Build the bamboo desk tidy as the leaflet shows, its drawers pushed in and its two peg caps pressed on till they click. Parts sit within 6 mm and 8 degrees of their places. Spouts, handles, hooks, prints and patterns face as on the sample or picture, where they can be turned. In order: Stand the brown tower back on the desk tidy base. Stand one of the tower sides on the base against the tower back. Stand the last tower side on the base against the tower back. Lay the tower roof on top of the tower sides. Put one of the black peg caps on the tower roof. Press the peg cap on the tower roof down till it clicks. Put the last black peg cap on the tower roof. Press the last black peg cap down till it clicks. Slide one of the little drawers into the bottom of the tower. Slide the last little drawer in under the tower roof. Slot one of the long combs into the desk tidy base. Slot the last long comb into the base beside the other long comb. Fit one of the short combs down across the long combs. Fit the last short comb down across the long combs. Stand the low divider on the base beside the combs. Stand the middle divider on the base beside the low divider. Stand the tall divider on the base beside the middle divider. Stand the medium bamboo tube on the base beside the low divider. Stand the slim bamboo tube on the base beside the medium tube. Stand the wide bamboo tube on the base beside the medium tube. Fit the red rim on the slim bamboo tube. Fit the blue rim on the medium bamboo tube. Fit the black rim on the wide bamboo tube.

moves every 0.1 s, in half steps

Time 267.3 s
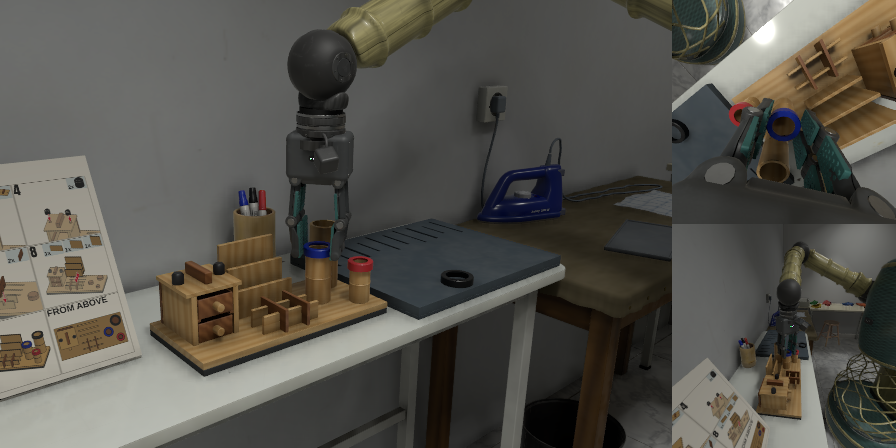C517 R496569462500600500402500518038e585463526

hold
R502512502
R502518502
R500516502
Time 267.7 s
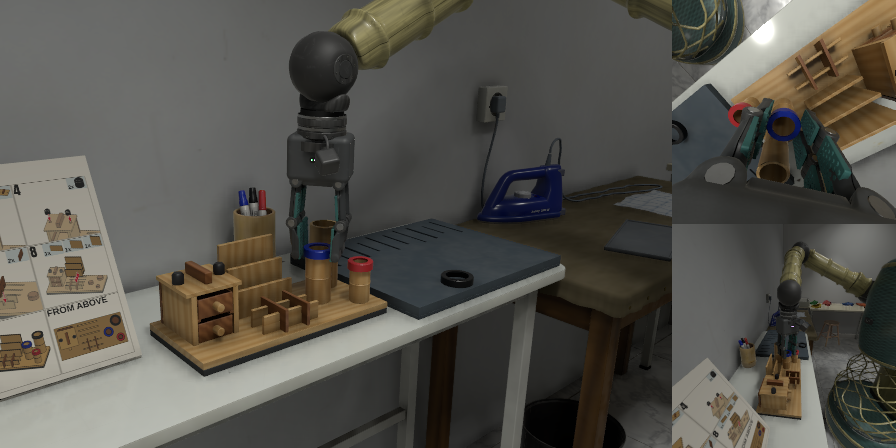C517 R496569462499600500402499518038e585463526

R500518500e495516505
Re495516505
hold
R500510502
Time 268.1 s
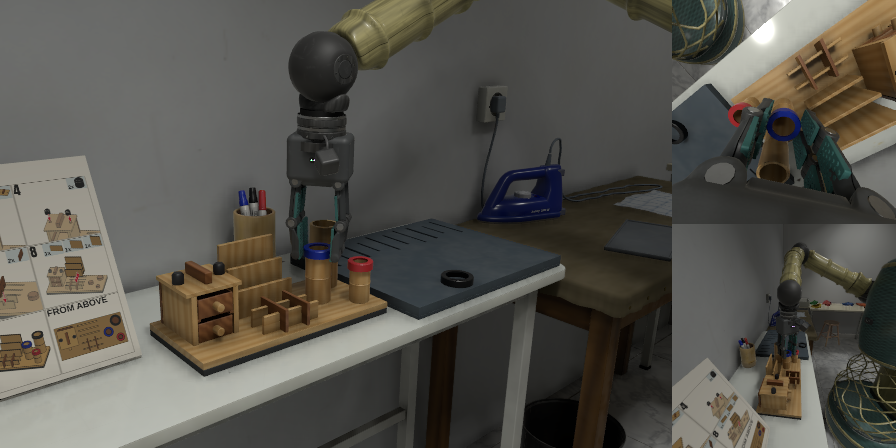C517 R496570462499600500402499518038e585464527

R500504502
hold
R502504500
hold
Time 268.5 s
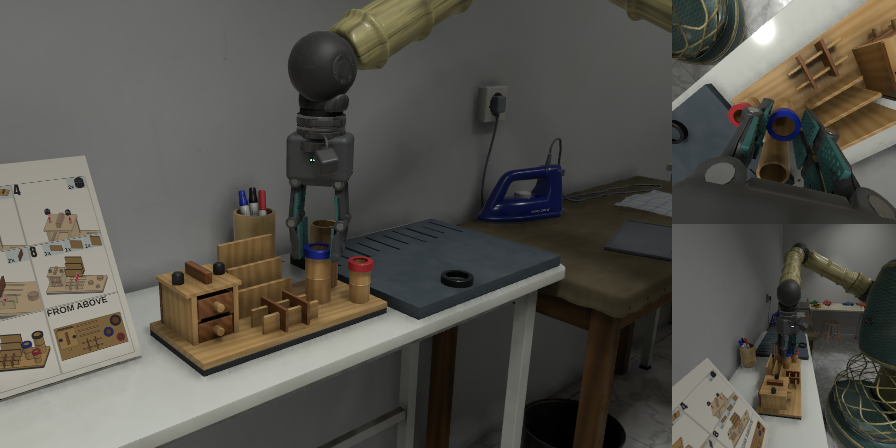C517 R496569462500600500402500518038e585464527

hold
R500504500500500498514
hold
hold
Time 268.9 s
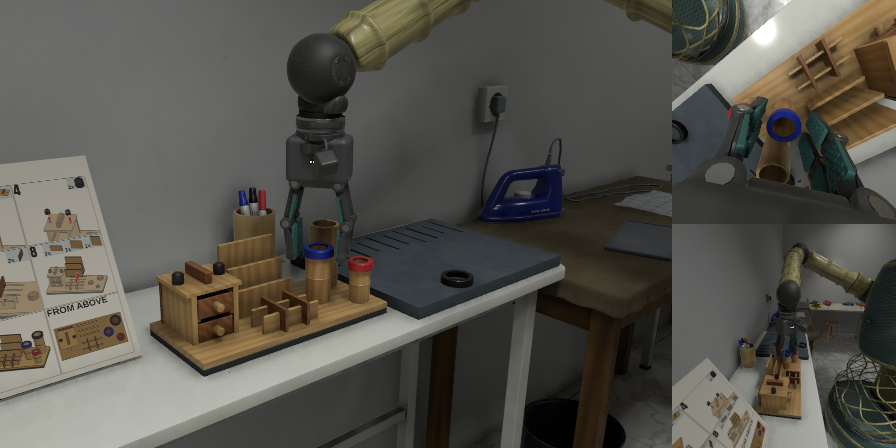C517 R496570462500600500402500518052e585464527

hold
hold
hold
R500486500500500500512
R502470502
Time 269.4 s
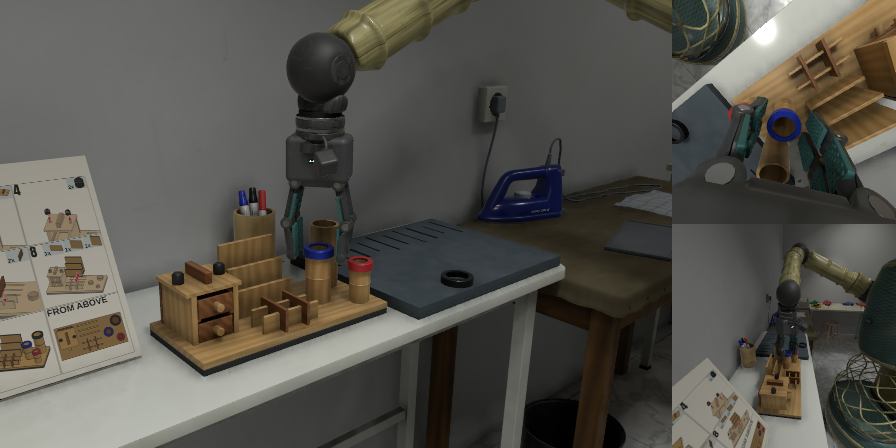C517 R496569462500600500402500518054e585463526

R511456504500502500500
R523454507500504500500e534474511
R551464516500510500500e552474522
R577480525500516500500e570474532
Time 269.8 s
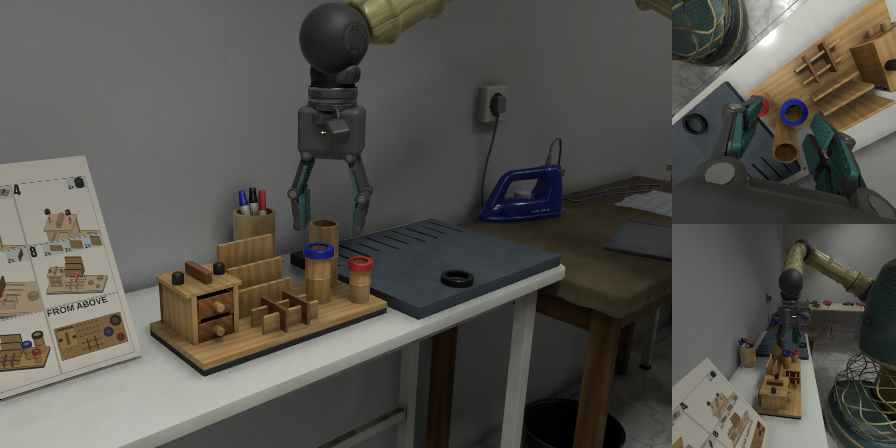C517 R500561463500600500402500520064e593458529

R590500531500518500500e574480535
R594518532500518500500e574488535
R592536533500518498500e568496534
R590542531500518498500e564502533
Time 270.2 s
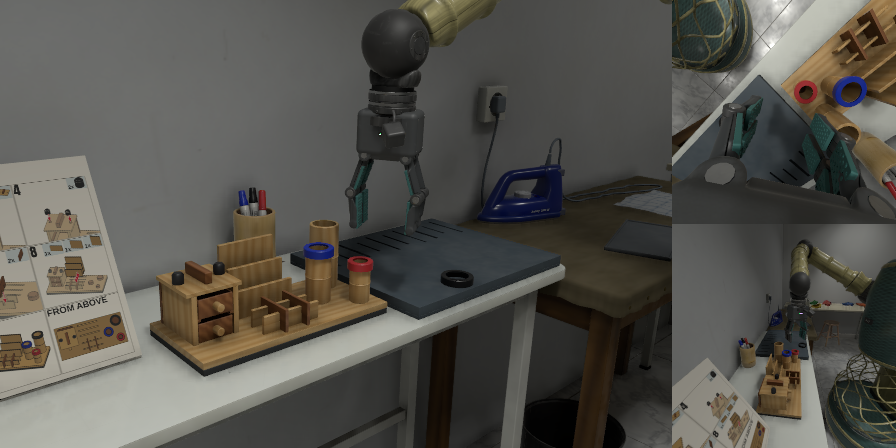C517 R522563470499600500406500535064e609455536

R588548531500516500500e559506531
R587550529500516500500e557508530
R579546526500516498500e553510526
R568540524500514498500e546512521
